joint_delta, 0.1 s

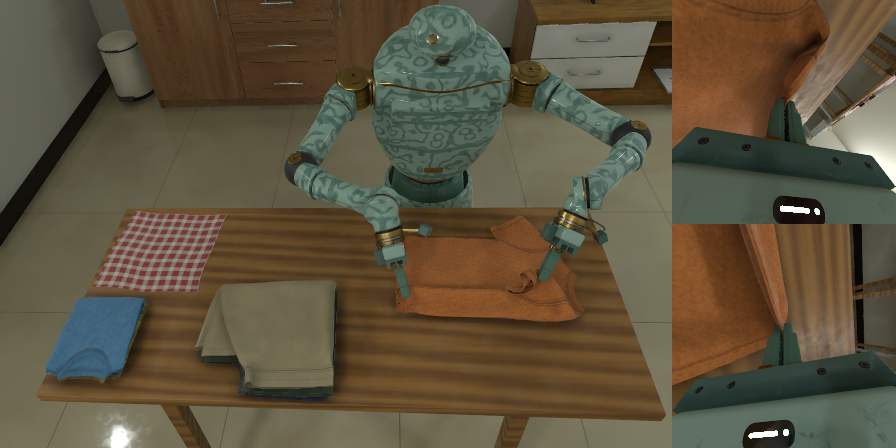R joints 94 30 -70 88 75 -77 -16, 738 -107 803, 59 26 -76, 79 -1 61, 2. L joints 99 51 -75 95 -117 61 -72, 709 206 831, 54 -43 -73, 80 -1 60, 3. Torso joints 118. Base. Camera 1537 -151 1827, -70 -9 -70, -6 100 -7

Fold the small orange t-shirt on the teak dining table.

R495504493519498484525498 L492521482547473508546498 B500500500
